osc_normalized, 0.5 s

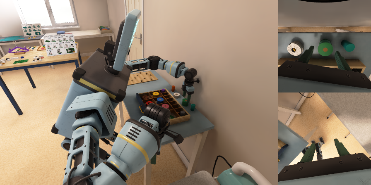R 359 -337 181, 0 0 -100, -18 -98 0, 63. L 628 251 56, 0 0 -100, 16 -99 0, 70. Base. Camera 329 -705 720, -6 84 -54, 100 6 -2

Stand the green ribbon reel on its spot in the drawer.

[0.000, 0.000, 0.000, 0.000, 0.000, 0.000, -0.14, 0.004, -0.016, -0.156, 0.000, -0.006, 0.006, -0.28, 0.000, 0.000, 0.000]
